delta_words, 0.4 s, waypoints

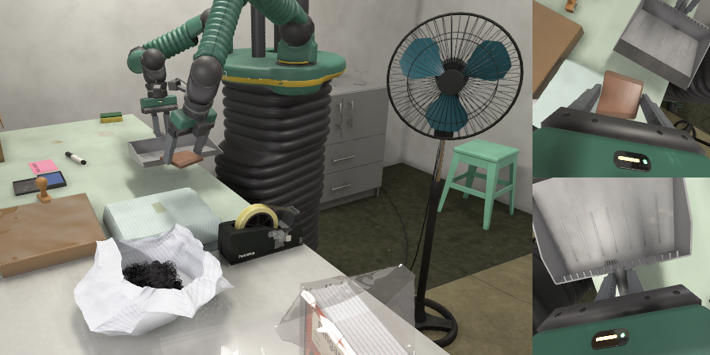R -345 474 1484, 7 99 -13, -89 1 -46, 22. L -224 410 1161, -33 88 34, 72 0 70, 85. Base. Camera 572, 0 38 92, 100 1 0

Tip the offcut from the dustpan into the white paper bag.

R left 94 up 26 away 27 tipnear 1 cw 2 close 22 L left 72 up 22 near 27 tipaway 3 ccw 9 tipleft 3 close 10 B500500500
